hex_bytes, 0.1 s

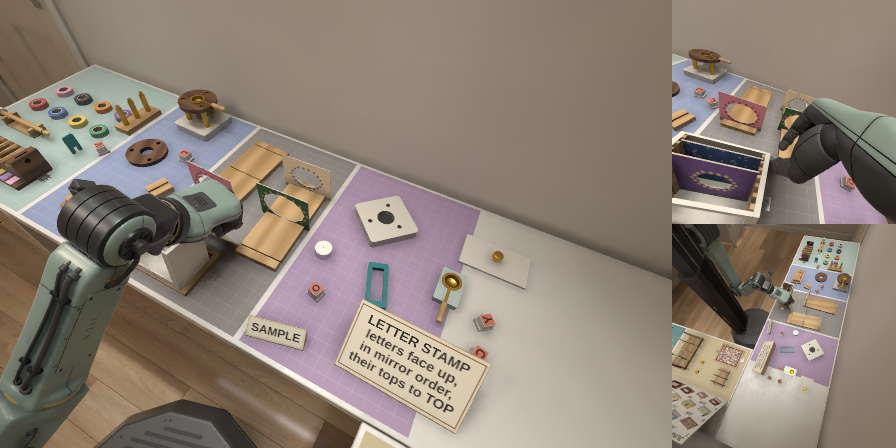R -213 503 382, -19 96 22, 62 -6 78, 6, tips 20 39 149, 21 74 150, 8 53 89, -13 48 79. Base. Camera 619, 4 78 62, 100 -5 0

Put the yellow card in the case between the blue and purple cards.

7F47FE828800800800F20800800800800800800800800800800800800800800800
